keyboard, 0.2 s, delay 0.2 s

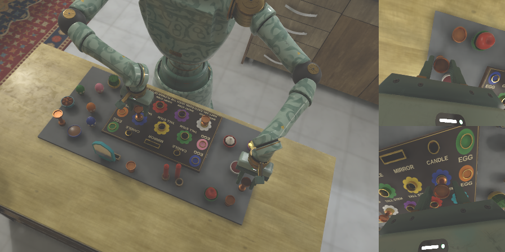R -98 1010 663, 0 100 0, -92 0 38, 50. L 294 1025 391, -11 96 -25, -93 0 38, 38. Base. Camera 1096, 8 86 51, 100 -9 0

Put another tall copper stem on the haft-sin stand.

R> r10 s1 x1 L> r8 x7
